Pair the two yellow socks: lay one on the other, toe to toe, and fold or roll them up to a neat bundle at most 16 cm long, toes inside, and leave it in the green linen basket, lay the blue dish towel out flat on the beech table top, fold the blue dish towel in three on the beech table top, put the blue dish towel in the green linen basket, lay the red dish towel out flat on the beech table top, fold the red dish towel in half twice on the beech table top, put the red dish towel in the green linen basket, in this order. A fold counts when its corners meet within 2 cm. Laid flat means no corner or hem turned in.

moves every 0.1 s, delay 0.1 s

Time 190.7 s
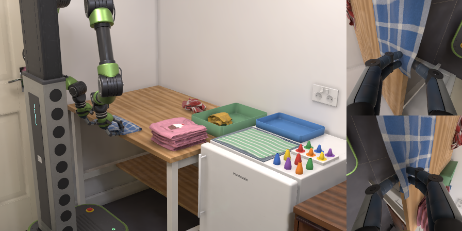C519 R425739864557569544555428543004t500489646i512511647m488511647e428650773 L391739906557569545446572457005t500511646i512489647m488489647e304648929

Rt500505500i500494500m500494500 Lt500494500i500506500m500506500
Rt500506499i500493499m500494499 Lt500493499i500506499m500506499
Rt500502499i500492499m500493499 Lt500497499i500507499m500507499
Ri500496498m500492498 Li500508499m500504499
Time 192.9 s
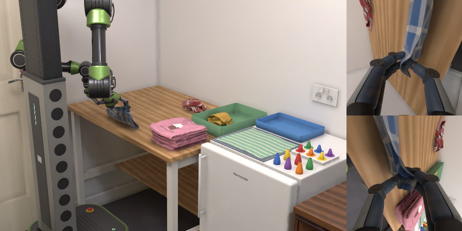C519 R435711883560567543555426539000t500493645i512506647m488506647e414655781 L404711927560568542445573460000t500507645i512494647m488494646e298649892

R515458539502512496500 L534457550501511499500
R513461539502514495500 L536461551501514498500
R512464539502515495500 L538463552501515498500
R512465540502516495500 L538465552501516499500
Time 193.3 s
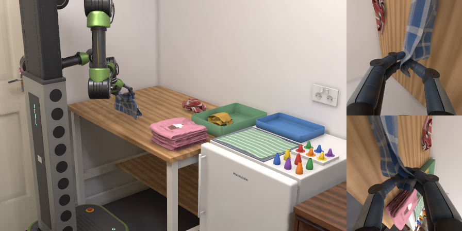C519 R441696897569564535556423529000t500493645i512506647m488506647e413660797 L417696945567566533441575470000t500506645i512494647m488495646e317656886

R512466540502516495500 L539466552501515499500
R512467541502516495500 L539466552501515499500
R512469541502516495500 L540467553501515499500
R513472543502516496500 L541470553501515499500
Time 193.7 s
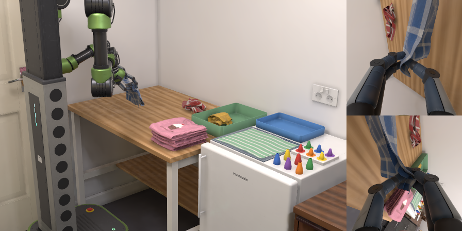C519 R445687908576560525557420519000t500493645i512506647m488506647e413662817 L428687959572566523438576479000t500506645i512494647m488495646e339662898

R514475545501516498500 L542474554501516500500
R515479549501516501500 L543479554501516501500
R516483552501516503500 L545484555501516502500
R516488554501516505500 L546489555501516502500
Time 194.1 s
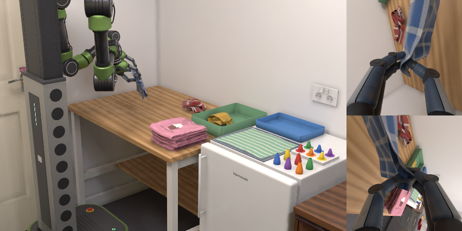C519 R449679923581558511558419508000t500493645i512506647m488506647e414659839 L442679977575565510435576491000t500506645i512495647m488495646e358660917

R517491556501515506500 L547492555501515503500
R517493556501515507500 L547493555501515503500
R518493556501515507500 L547493555501515503500
R518493556501515507500 L547493554500515503500
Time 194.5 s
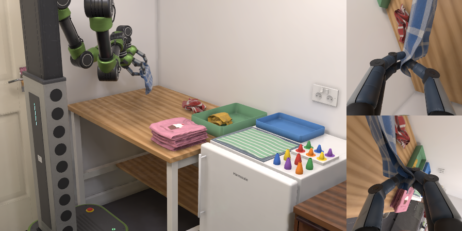C519 R455677941578563497563422496000t500493645i512506647m488506647e417650862 L458677995574568497432574503000t500506645i512495647m488495646e375651937

R519493555501515506500 L547494554500515503500
R517494551501514506500 L544494550501514503500
R515495546501513506500 L540494545501513502500
R512495537501510505500 L532495536501511502500
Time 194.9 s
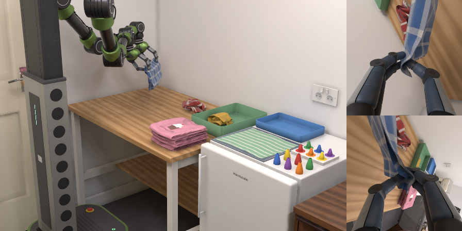C519 R461676959572568485566427485000t500493645i512506647m488506647e422635882 L473676999570570485432571514000t500506645i512495647m488495646e391632955

R507496523 L519495522
R504497510501503502500
L502498501
hold
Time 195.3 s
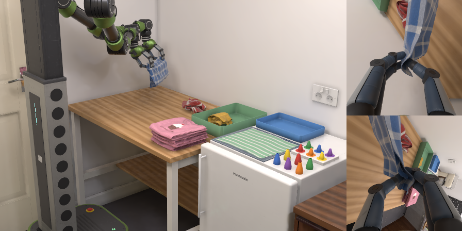C519 R464675967568570480568429480000t500493645i512506647m488506647e424627889 L479675999567571479432570520000t500506645i512495647m488495646e396621962

hold
hold
hold
hold
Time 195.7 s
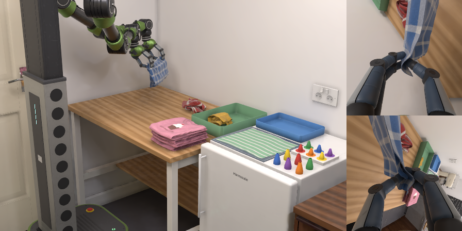C519 R463675967568571480568429480000t500493645i512506647m488506647e424627889 L480675999567571480432570520000t500506645i512495647m488495646e397620962

L499498497
R499498496 L498497496
hold
hold
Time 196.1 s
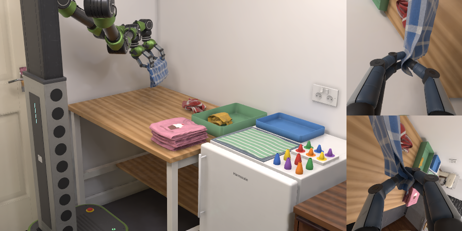C519 R463675967568571480568429480000t500493645i512506647m488506647e424627888 L479675999567571480432570520000t500506645i512495647m488495646e396621962

hold
hold
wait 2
B501499498
B504495490
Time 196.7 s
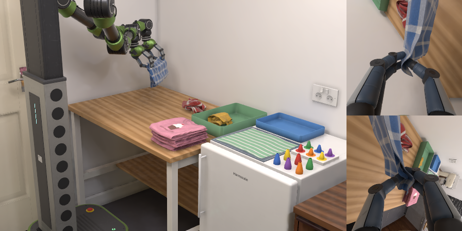C519 R463675967568571480568429480000t500493645i512506647m488506647e424628888 L479675999567571480432570520000t500506645i512495647m488495646e397621961

B508489477
B513483464
B517477452
B521471442
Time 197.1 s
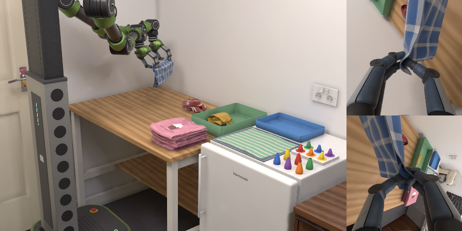C519 R479674957566571474566429474000t500493645i512506647m488506647e437628879 L499675999566571474434571525000t500506645i512495647m488495646e417621955

B523467434
B525465429
B525464426
B525463426
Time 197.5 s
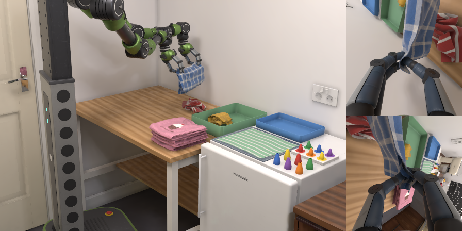C519 R517675925559571461559430461000t500493645i512506647m488506647e459628857 L547675971559571461440570539000t500506645i512495647m488495646e455621935

B524464428
B523467433
B521471440
B518476449
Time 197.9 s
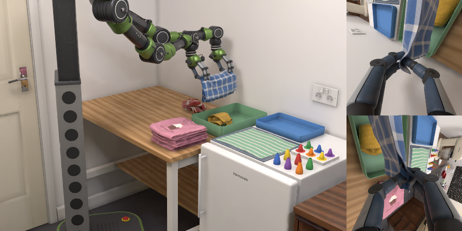C519 R546675884550571450550430450000t500493645i512506647m488506647e475628832 L586675923549571450450570550000t500506645i512495647m488495646e487622909

B514481460
B509488473
B504494487
hold
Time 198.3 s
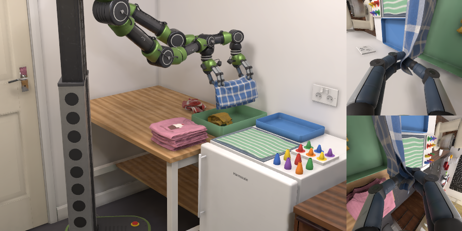C519 R558675862544571445544430444000t500493645i512506647m488506647e480628820 L601675896544571445455570556000t500506645i512495647m488495646e499622896

hold
hold
R501500498
hold
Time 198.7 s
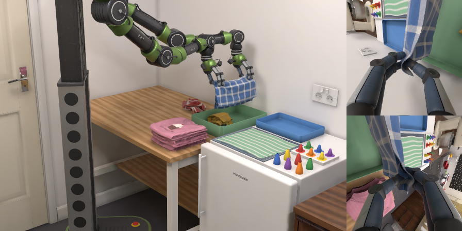C519 R557674863544571445544429445000t500493645i512506647m488506647e481627820 L600675897544571445456571555000t500506645i512495647m488495646e499621896

hold
hold
hold
hold
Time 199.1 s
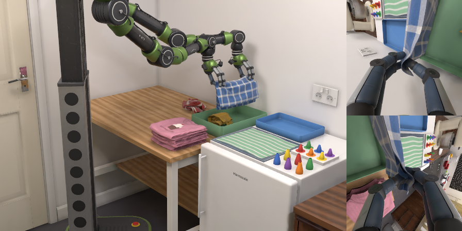C519 R558675862544571445544429445000t500493645i512506647m488506647e481628820 L601675896544571445455570555000t500506645i512495647m488495646e500621896

hold
hold
hold
hold
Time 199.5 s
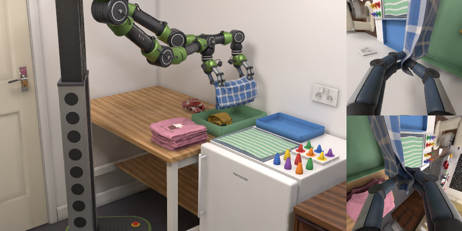C519 R558675862544571445544429445000t500493645i512506647m488506647e481627820 L601675897544571445455570555000t500506645i512495647m488495646e500621896

hold
hold
R498501499 L498501499
R498507499e502505501 L498506499e502504501
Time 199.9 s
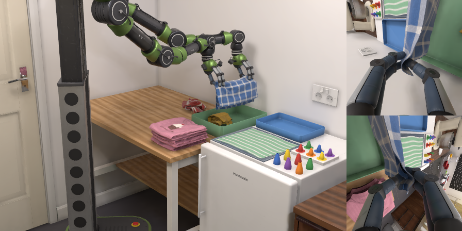C519 R558675862544571445544429445000t500493645i512506647m488506647e481627820 L601675896544571445455570555000t500506645i512495647m488495646e500621896

R499515499e502513501 L498514499e502512501
R499523498e502521501 L498523499e502520501
R499530499e502524501 L499530499e503522501
R499531499e502525501 L499532499e503523501
